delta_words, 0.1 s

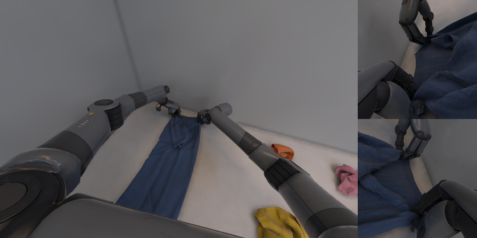R 155 634 523, 0 100 0, -54 0 84, 0, tips 18 44 120, 25 61 124, 6 61 124, -13 56 121. L -31 634 585, 2 100 -2, -97 1 -23, 0, tips 18 -45 120, 25 -60 125, 6 -60 124, -13 -55 121. Base. Head 11 49. Camera 1452, 0 75 66, 100 0 0

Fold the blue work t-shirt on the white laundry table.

R down 1 tipaway 0 close 1t503526486i498479491m500487495r500498500 L right 1 down 1 tipaway 0t504474486i498523490m500512495r500502500 B500500500
